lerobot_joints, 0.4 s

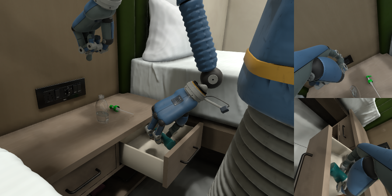R joints 75 -9 -4 96 -18 64 -44, 485 -181 82, 36 -21 -91, 50 87 0, 28, tips 27 47 198, 42 100 199, 11 101 199, -18 69 90. L joints 101 8 46 99 44 49 -57, 678 -36 398, 0 -13 -99, -100 0 0, 0, tips 55 -124 151, 50 -176 193, 9 -65 103, -18 -61 95. Torso joints 155. Camera 100 495 528, 54 -77 -34, -82 -58 1
{"right_j1.pos": 75.3, "right_j2.pos": -8.8, "right_j3.pos": -4.5, "right_j4.pos": 96.2, "right_j5.pos": -17.7, "right_j6.pos": 64.3, "right_j7.pos": -44.0, "right_grip.pos": 18, "right_thumb_x.pos": 26.9, "right_thumb_y.pos": 47.0, "right_thumb_z.pos": 197.9, "right_index_x.pos": 42.0, "right_index_y.pos": 99.9, "right_index_z.pos": 199.5, "right_middle_x.pos": 10.8, "right_middle_y.pos": 101.1, "right_middle_z.pos": 199.3, "right_ring_x.pos": -18.4, "right_ring_y.pos": 68.9, "right_ring_z.pos": 89.7, "left_j1.pos": 100.9, "left_j2.pos": 8.0, "left_j3.pos": 46.3, "left_j4.pos": 99.0, "left_j5.pos": 44.5, "left_j6.pos": 49.1, "left_j7.pos": -57.4, "left_grip.pos": 0, "left_thumb_x.pos": 55.5, "left_thumb_y.pos": -124.0, "left_thumb_z.pos": 151.5, "left_index_x.pos": 49.9, "left_index_y.pos": -175.6, "left_index_z.pos": 193.2, "left_middle_x.pos": 9.3, "left_middle_y.pos": -64.7, "left_middle_z.pos": 103.2, "left_ring_x.pos": -18.2, "left_ring_y.pos": -60.6, "left_ring_z.pos": 94.9, "t1.pos": 155.1}

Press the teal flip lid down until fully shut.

{"right_j1.pos": 69.9, "right_j2.pos": -8.2, "right_j3.pos": -5.1, "right_j4.pos": 88.2, "right_j5.pos": -18.1, "right_j6.pos": 61.6, "right_j7.pos": -43.3, "right_grip.pos": 8, "right_thumb_x.pos": 27.6, "right_thumb_y.pos": 59.9, "right_thumb_z.pos": 194.7, "right_index_x.pos": 41.1, "right_index_y.pos": 93.5, "right_index_z.pos": 197.7, "right_middle_x.pos": 11.1, "right_middle_y.pos": 95.2, "right_middle_z.pos": 197.4, "right_ring_x.pos": -18.4, "right_ring_y.pos": 68.9, "right_ring_z.pos": 89.6, "left_j1.pos": 100.9, "left_j2.pos": 8.0, "left_j3.pos": 46.3, "left_j4.pos": 98.9, "left_j5.pos": 44.6, "left_j6.pos": 49.0, "left_j7.pos": -57.6, "left_grip.pos": 0, "left_thumb_x.pos": 55.3, "left_thumb_y.pos": -124.2, "left_thumb_z.pos": 151.2, "left_index_x.pos": 49.8, "left_index_y.pos": -175.6, "left_index_z.pos": 193.1, "left_middle_x.pos": 9.3, "left_middle_y.pos": -64.8, "left_middle_z.pos": 103.1, "left_ring_x.pos": -18.1, "left_ring_y.pos": -60.6, "left_ring_z.pos": 94.8, "t1.pos": 155.2}
